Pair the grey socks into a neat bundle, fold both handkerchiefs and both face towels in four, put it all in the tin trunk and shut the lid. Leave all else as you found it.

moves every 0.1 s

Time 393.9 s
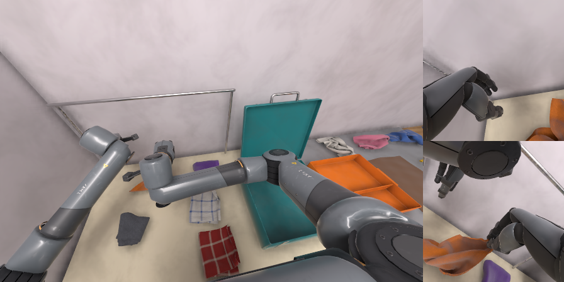C545 R455615341495595530483470594000t517537624i524551625m506551626r487548621e551589312 L404621353494599508558510419036t517480624i526427625m506427625r485426621e397606247 E490545

R508477501496500499500
R507476502495500499500
R507476502495500499500
R507476502496501499500e501490505
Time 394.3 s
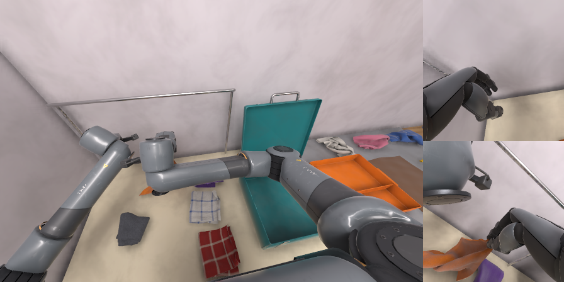C545 R458605342495597523482476596000t517537624i524551625m506551626r487548621e553587314 L404621353494599508558510419036t517480624i526427625m506427625r485426621e397606247 E490545

R507477502496500499500
R507476502495500498500
R506478502495500499500
R503486501
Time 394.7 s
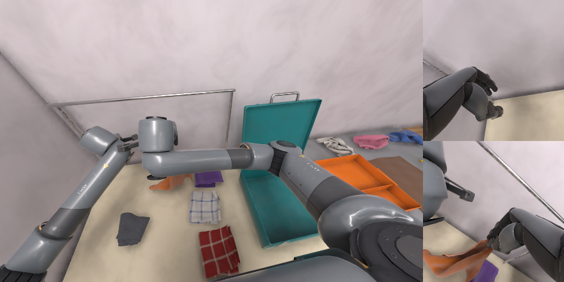C545 R461596342497598517482483597000t517537624i524551625m506551626r487548621e553583316 L404621353494599508558510419036t517480624i526427625m506427625r485426621e397606247 E490545

hold
hold
hold
hold
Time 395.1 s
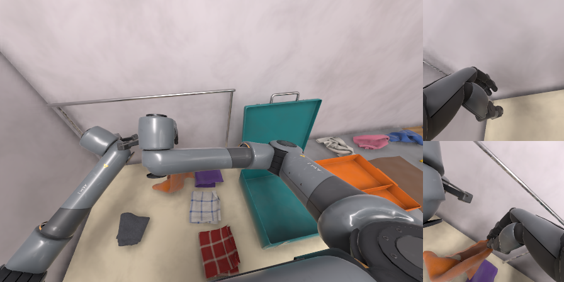C545 R461596343497598517482483597000t517537624i524551625m506551626r487548621e553583316 L404621353494599508558510419036t517480624i526427625m506427625r485426621e397606247 E490545

hold
hold
hold
hold
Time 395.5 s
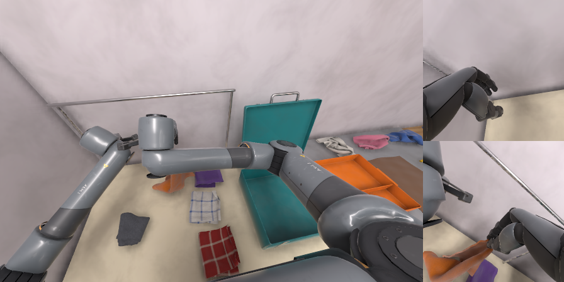C545 R461596343497598517482483597000t517537624i524551625m506551626r487548621e553583316 L404621353494599508558510419036t517480624i526427625m506427625r485426621e397606247 E490545

hold
hold
hold
hold
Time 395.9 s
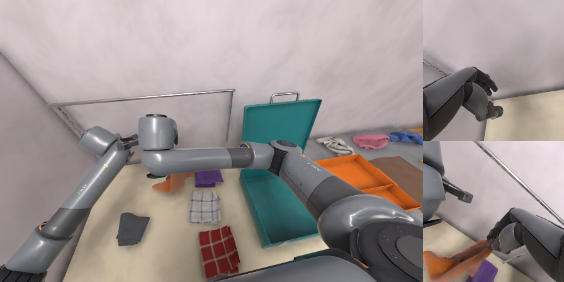C545 R461596342497598517482483597000t517537624i524551625m506551626r487548621e553583316 L404621353494599508558510419036t517480624i526427625m506427625r485426621e397606247 E490545

hold
hold
hold
hold
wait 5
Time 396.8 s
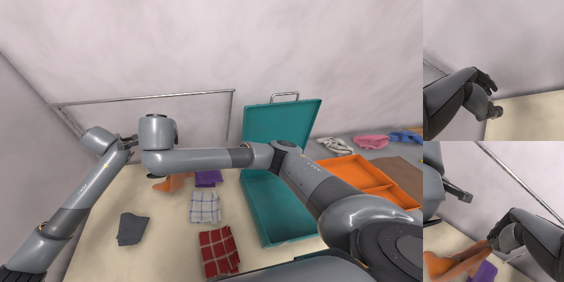C545 R461596342497598517482483597000t517537624i524551625m506551626r487548621e553583316 L404621353494599508558510419036t517480624i526427625m506427625r485426621e397606247 E490545

R501497500 L506503495504502495500
R501494500 L512506489508503489500t500501500i500499500m500499500r500499500
R500492499501500500500 L515508486509503487500
R499493498 L515507486509503487500i500499500
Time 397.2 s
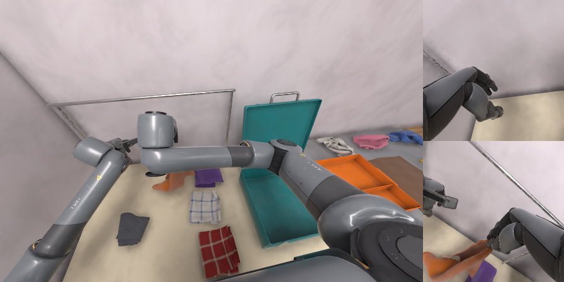C545 R461593343497598518482482597000t517537624i524551625m506551626r487548621e553582316 L410623349509598519556510418038t517480624i526426625m506426625r485426621e399609238 E490545

R500494499501500500500 L515508487509503487500i500499500
R501494500501500500500 L515509488509503487500t500501500i500499500m500499500r500499500e508509469
R501493500 L516509488509504487500
R500493500501500500500 L515509488509504486500t500501500i500499500m500499500r500499500
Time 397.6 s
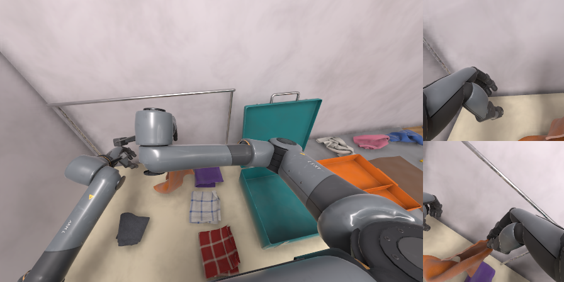C545 R461591342497598519482481597000t517537624i524551625m506551626r487548621e552581316 L416626345527592529554511416039t517481624i526425625m506425625r485425621e403613225 E490545

R499493500 L515508487509503487500t500501500
R500493500501500500500 L515508487509503487500t500501500i500499500m500499500r500499500
R501493500 L515509488509503487500t500501500
R501493500501500500500 L515510488509503487500t500501500i500499500m500499500r500499500
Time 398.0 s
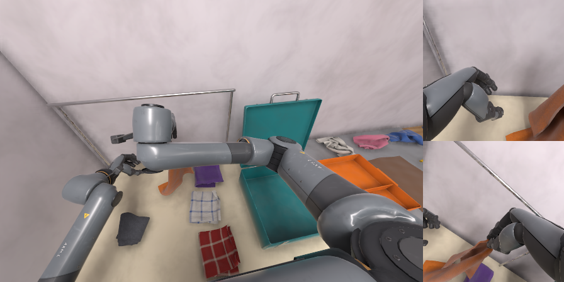C545 R461588343497598520482480596000t517537624i524551625m506551626r487548621e551580317 L424629340545580539552512415041t516482624i526424625m506424625r485424621e409616213 E490545

R500494500 L515510488509504487500
R500494499501500500500 L515509488510504487500t500502500i500499500m500499500r500499500
R500493499 L515509488510503487500
R500493500501500501500e500494502 L515509489508503487500
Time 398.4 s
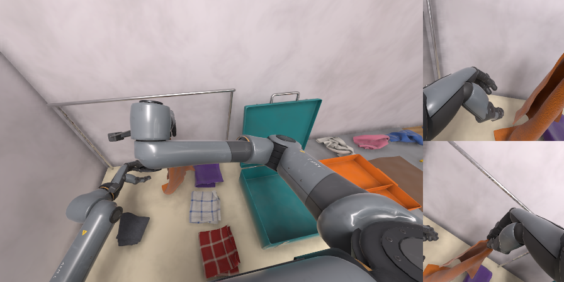C545 R461585342497598521482478596000t517537624i524551625m506551626r487548621e551579317 L432633334563561547550514415044t516483624i526423625m506423625r485423621e414615202 E490545

R500496500 L509506493505502492500
L503502498
hold
hold
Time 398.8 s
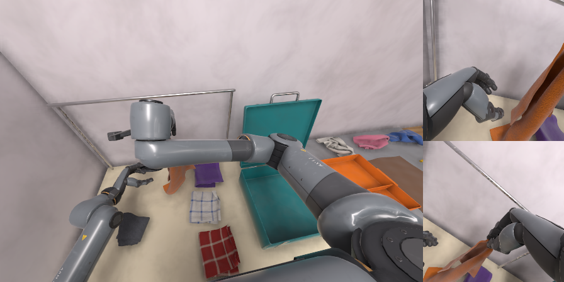C545 R461584342496598522482478596000t517537624i524551625m506551626r487548621e551578318 L433634333567557548550514415044t516484624i526423625m506423625r485423621e414614199 E490545

hold
hold
hold
hold
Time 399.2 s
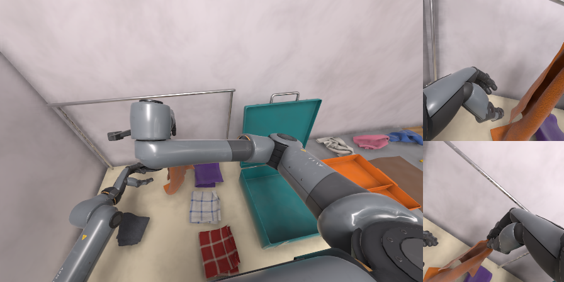C545 R461584342496598522482478596000t517537624i524551625m506551626r487548621e551578318 L433634333567557548550514414044t516484624i526423625m506423625r485423621e414614199 E490545

hold
hold
hold
hold
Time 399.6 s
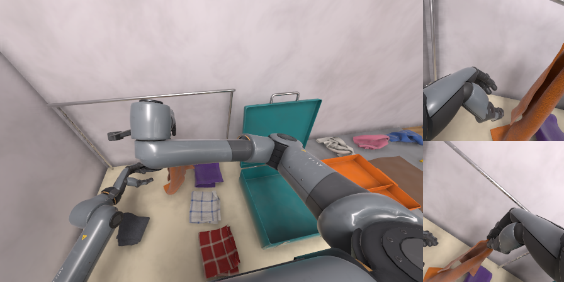C545 R461584342496598522482478596000t517537624i524551625m506551626r487548621e551578318 L433634333567557548550514414044t516484624i526423625m506423625r485423621e414614199 E490545

hold
hold
hold
hold
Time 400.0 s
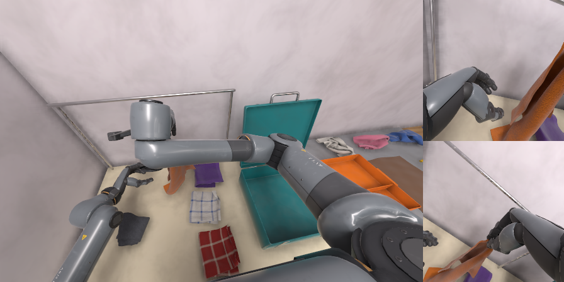C545 R461584342496598522482478596000t517537624i524551625m506551626r487548621e551578318 L433634333567557548550514414044t516484624i526423625m506423625r485423621e414614199 E490545

hold
hold
hold
hold
hold
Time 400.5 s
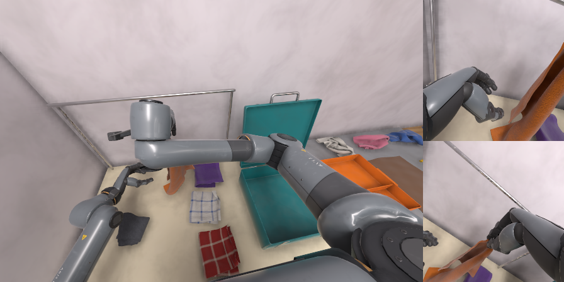C545 R461584342496598522482478596000t517537624i524551625m506551626r487548621e551578318 L433634333567557548550514414044t516484624i526423625m506423625r485423621e414614199 E490545

hold
hold
hold
hold
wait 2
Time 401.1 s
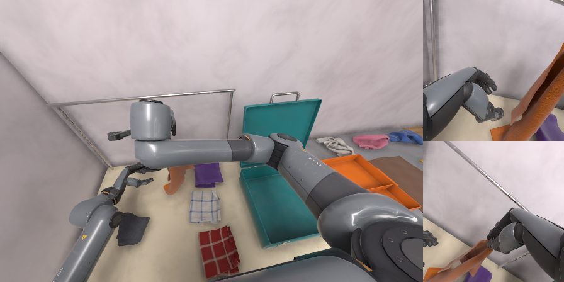C545 R461584342496598522482478596000t517537624i524551625m506551626r487548621e551578318 L433634333567557548550514414044t516484624i526423625m506423625r485423621e414614199 E490545

hold
hold
hold
R499501501501504503500
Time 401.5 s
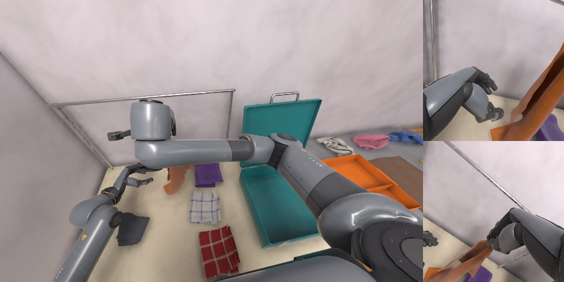C545 R461584342496598522482478596000t517537624i524551625m506551626r487548621e551578318 L433634333567557548550514414044t516484624i526423625m506423625r485423621e414614199 E490545

R497502503501508506500
R497503503501509507500
R497503503501508507500
R497504503501508508500
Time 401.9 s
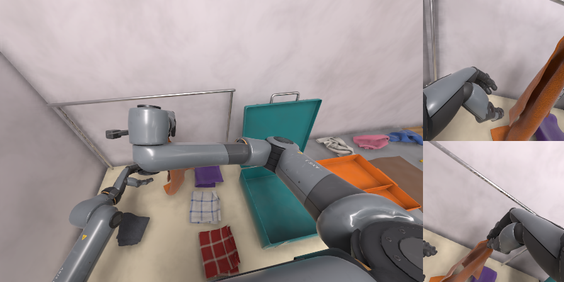C545 R460586344489596524496475597000t517537624i524551625m506551626r487548621e549581317 L433634333567557548550514414044t516484624i526423625m506423625r485423621e414614199 E490545

R497504503501509508500
R497503503501509508500
R497503503501508507500
R497504503501508507500
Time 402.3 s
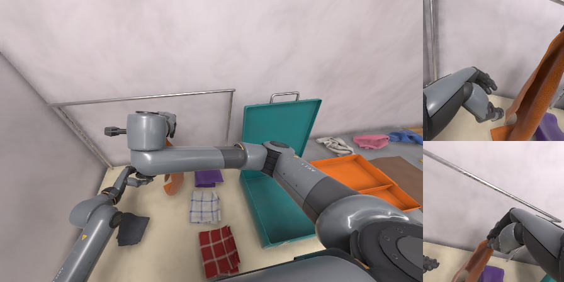C545 R458587345482594527511474596000t517537624i524551625m506551626r487548621e547584315 L433634333567557548550514414044t516484624i526423625m506423625r485423621e414614199 E490545

R497504503501509508500
R497504503500509508500
R497503503500508507500
R498501502501505504500
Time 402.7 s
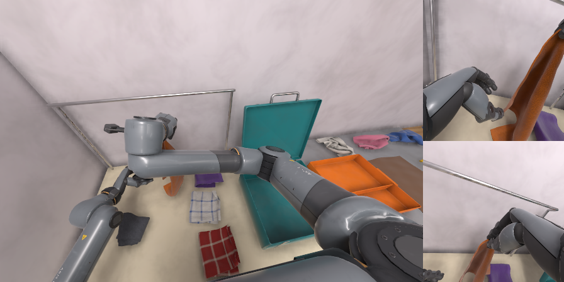C545 R456588347475592531526476593000t517537624i524551625m506551626r487548621e545587313 L433634333567557548550514414044t516484624i526423625m506423625r485423621e414614199 E490545

hold
R500500500
hold
hold
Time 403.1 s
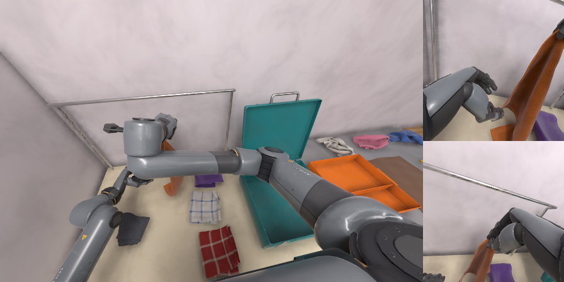C545 R456589347474591532528476593000t516537624i524551625m506551626r487548621e545587313 L433634333567557548550514414044t516484624i526423625m506423625r485423621e414614199 E490545

hold
hold
hold
hold
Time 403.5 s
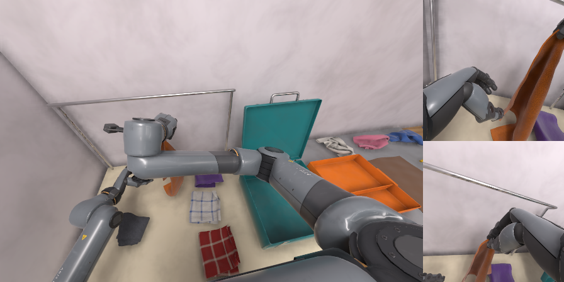C545 R456589347474591532528475593000t517537624i524551625m506551626r487548621e545587313 L433634333567557548550514414044t516484624i526423625m506423625r485423621e414614199 E490545

hold
hold
hold
hold
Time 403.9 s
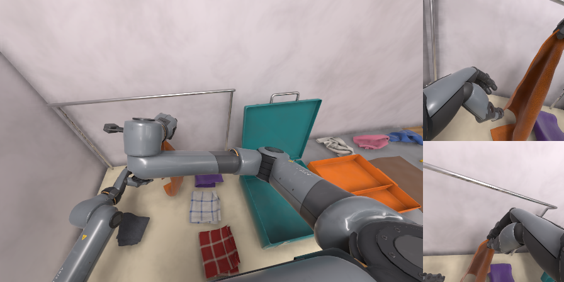C545 R456589347474591532528475593000t516537624i524551625m506551626r487548621e545587313 L433634333567557548550514414044t516484624i526423625m506423625r485423621e414614199 E490545

hold
hold
hold
hold
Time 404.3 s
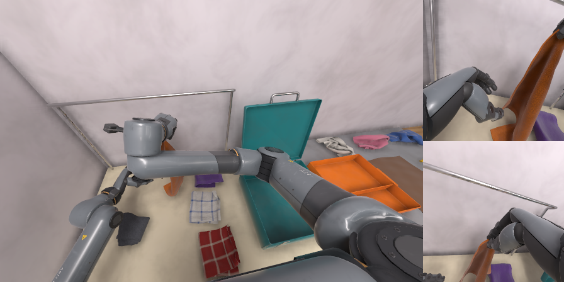C545 R456589347474591532528475593000t516537624i524551625m506551626r487548621e545587313 L433634333567557548550514414044t516484624i526423625m506423625r485423621e414614199 E490545

hold
hold
hold
hold
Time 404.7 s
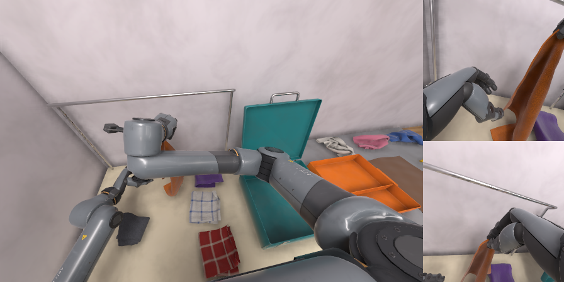C545 R456589347474591532528475593000t517537624i524551625m506551626r487548621e545587313 L433634333567557548550514414044t516484624i526423625m506423625r485423621e414614199 E490545

hold
hold
hold
L503505499500494500500t500499500
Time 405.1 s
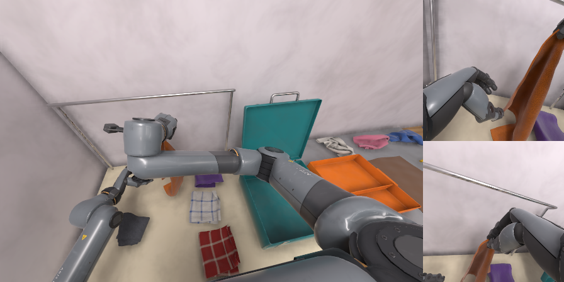C545 R456589347474591532528475593000t517537624i524551625m506551626r487548621e545587313 L433634333567557548550514414044t516484624i526423625m506423625r485423621e414614199 E490545

L506510497500488500500m500501500r500501500
L508511497500486499500
L508511497500486500500t500499500e556511497
L508511498499486500500i500501500e553506498
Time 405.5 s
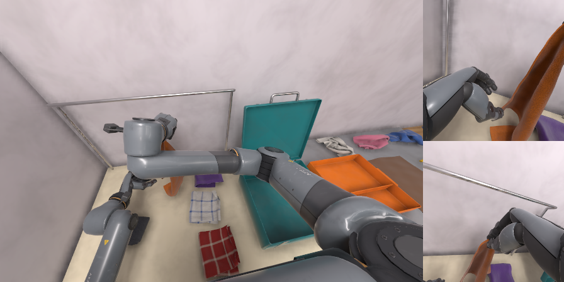C545 R456589347474591532528475593000t517537624i524551625m506551626r487548621e544587313 L435638333557557560565514425043t516483624i526423625m506424625r485424621e436621197 E490545

L507512498500486500500t500499500e553503500
L507512498500486500500m500501500e554499502
L508511498500487500500e549496503
L505506499500491500500e520497500
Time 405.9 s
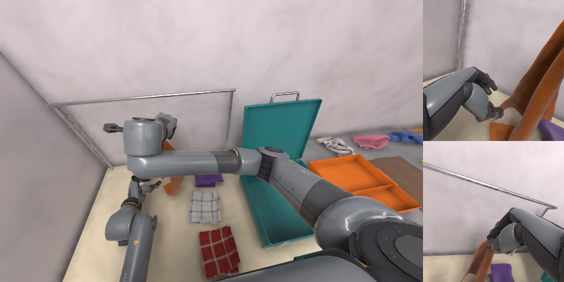C545 R456588347474591532528475593000t517537624i524551625m506551626r487548621e545587313 L438642332544557570579513440041t517482624i526424625m506425625r485424621e459621198 E490545

L502502500e487500496
Le470502494
Le466501495
Le465500496
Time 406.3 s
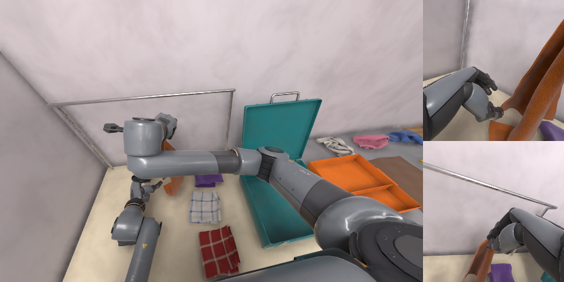C545 R456589347474591532528475593000t517537624i524551625m506551626r487548621e545587313 L439643332541557571581513442041t517482624i526424625m506425625r485424621e450621196 E490545

Le463498498
L501499501e462497499
Li500501500r500501500e461495501
L502503500500496500500e482498501
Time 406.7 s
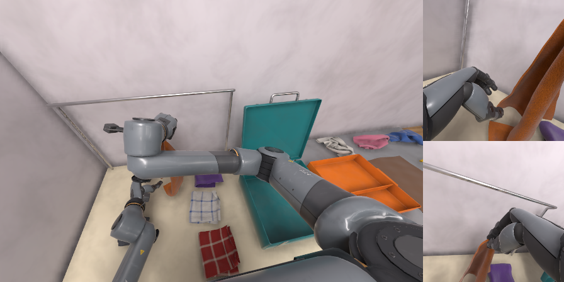C545 R456589347474591532528476593000t516537624i524551625m506551626r487548621e544587313 L439643333541557571581514442041t517482624i526424625m506425625r485424621e434620196 E490545

L504508498500491500500e517503500
L506507499501491500500e528505500
L504503499e516502500
Le504500500
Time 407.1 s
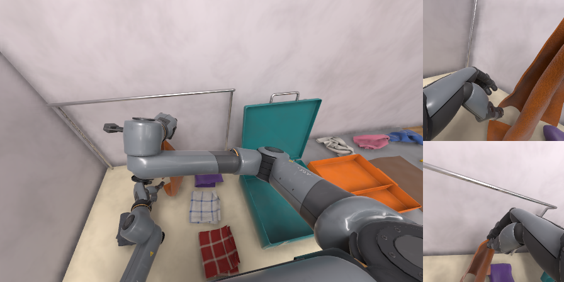C545 R456588347474591532528476593000t517537624i524551625m506551626r487548621e544587313 L440645332533557575586514451041t517482624i526425625m506425625r485425621e440621196 E490545

L499500500
hold
hold
hold
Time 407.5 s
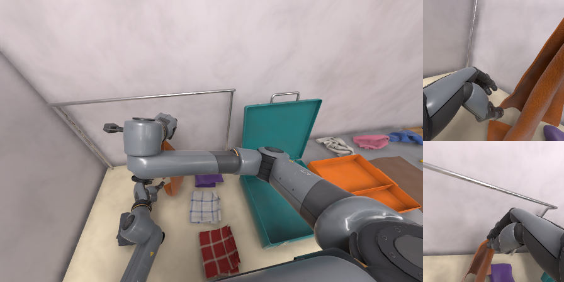C545 R456589347474591532528475593000t517537624i524551625m506551626r487548621e545587313 L440646332534557575586514451041t517482624i526425625m506425625r485425621e441621196 E490545

hold
hold
hold
hold
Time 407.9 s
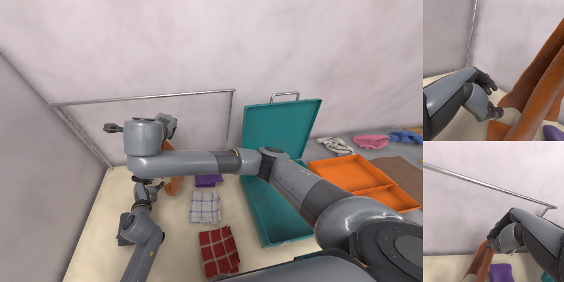C545 R456589347474591532528475593000t516537624i524551625m506551626r487548621e545587313 L440645332534557575586514451041t517482624i526425625m506425625r485425621e440621196 E490545

hold
hold
hold
hold
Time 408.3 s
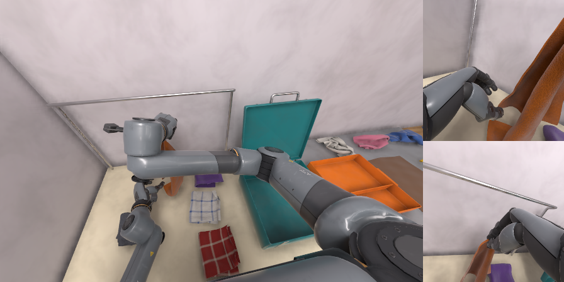C545 R456589347474591532528475593000t516537624i524551625m506551626r487548621e545587313 L440645332534557575586514451041t517482624i526425625m506425625r485425621e440621196 E490545

hold
hold
hold
hold
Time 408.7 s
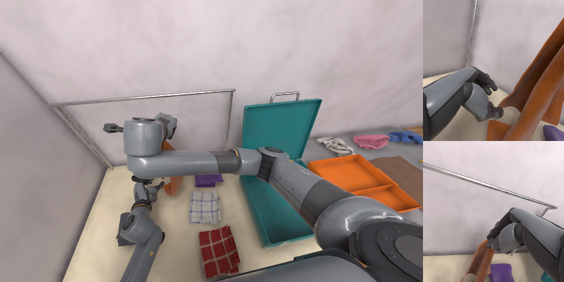C545 R456589347474591532528475593000t517537624i524551625m506551626r487548621e545587313 L440645332534557575586514451041t517482624i526425625m506425625r485425621e440621196 E490545

hold
hold
hold
Lt500499500m500501500
L502503504t500496500i500502500r500501500
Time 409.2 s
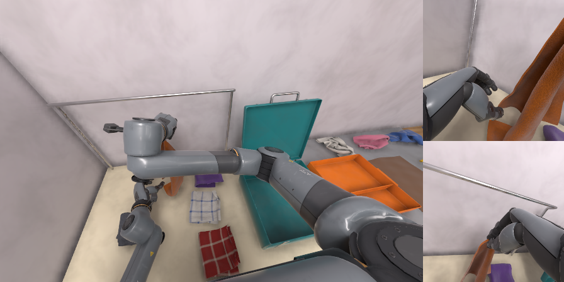C545 R456589347474591532528475593000t517537624i524551625m506551626r487548621e545587313 L440646332534557575586514451040t517482624i526425625m506425625r485425621e440621196 E490545

L503506508t501492499i500504500m500502500r500502500e495503508
L503507509t500498500i500501500m500501500e491503510
L503508509i500501500m500502500r500502500e493503510
L504507509
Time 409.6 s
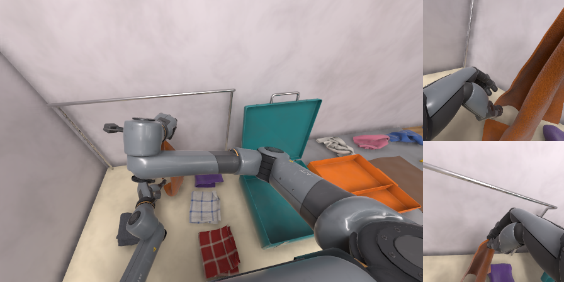C545 R456589347474591532528475593000t516537624i524551625m506551626r487548621e545587313 L442649336534557575586514451034t517478624i526428625m506427625r485427621e438622200 E490545

L504507509t500499500i500502500m500502500r500502500
L504507509t500496500i500502500e499503510
L504507509t500498500i500502500m500502500r500502500e494503510
L504507509t500496499i500502499e493503511
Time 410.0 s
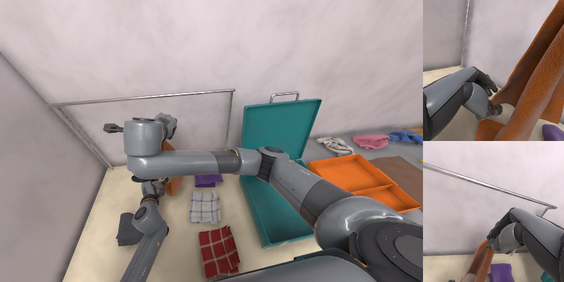C545 R456589347474591532528475593000t516537624i524551625m506551626r487548621e544587313 L443652340534557575586514451030t517476624i526430625m506429625r485429621e438624204 E490545

L503507508t500501500i500501500e494502510
L502504505e496501506
hold
hold
Lt500497500i500503500m500503500r500503500
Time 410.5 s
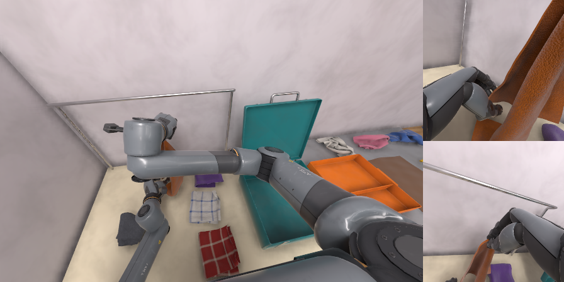C545 R456589347474591532528475593000t516537624i524551625m506551626r487548621e544587313 L444653342534557575586514451030t517476624i526431625m506430625r485430621e436624207 E490545

Li500501500m500501500r500504500
Lt501490498i500505499m500503499
Lt500498500i500501500m500501500
Lt500495499i500504500m500502500r500504500
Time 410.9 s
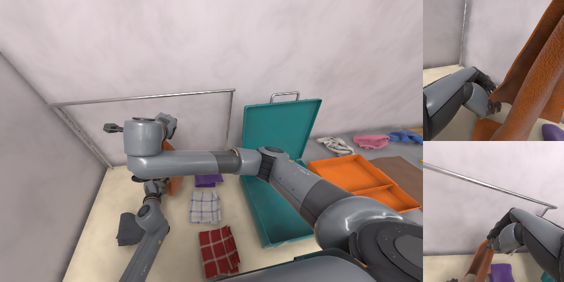C545 R456589347474591532528475593000t517537624i524551625m506551626r487548621e545587313 L444653342534557575586514451021t517470623i525434624m506433624r486434621e436624207 E490545

Lt499502501i500500501r500502500
Lt500501500m500501500r500503500
Lt500494499i500504499m500502500
Lt500499500i500503499
Lt500499500i500503499m500501500
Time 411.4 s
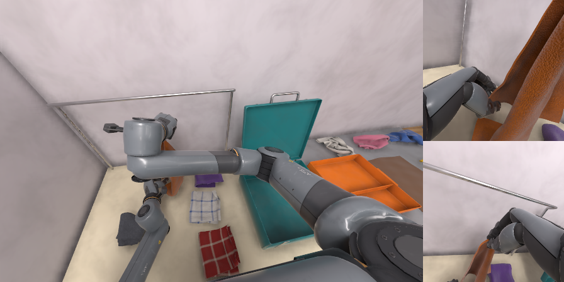C545 R456589347474591532528475593000t516537624i524551625m506551626r487548621e545587313 L444653342534557575586514451015t517468623i525438624m506435624r486437621e436624207 E490545

Lt501494498i500505499m500502499
Lt500501500i500499500m500501500
Lt500496499i500501500m500501500r500504500
Lt499503502i500499501r500502500
Lt500500501i500502501m500504500r500503500
Lt500500501
